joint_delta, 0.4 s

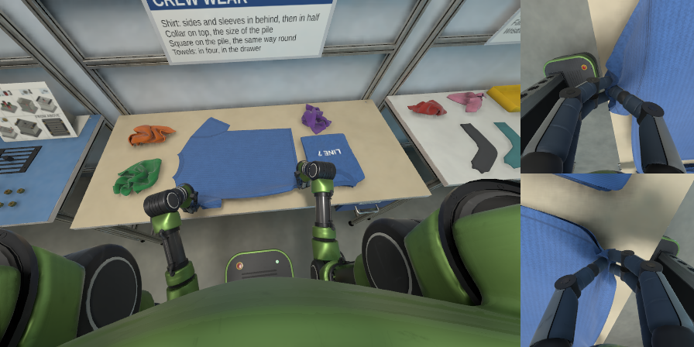R joints 7 -9 118 17 -73 154, 460 -238 870, 0 0 -100, -94 -33 0, 0, tips 0 -7 146, 12 9 146, -12 8 147. L joints 12 -20 135 17 -78 155, 377 253 911, 0 0 -100, 97 -26 0, 0, tips 0 9 145, 12 -2 147, -12 -1 145. Torso joints 650. Base. Head -6 60. Camera 98 -7 1639, 49 -5 -87, -10 -100 0

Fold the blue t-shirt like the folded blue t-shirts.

R499532497497472510500t500536474i500473485m500471483 L477614481486414549500t500468479i500527483m500523486 B500500500 E499500
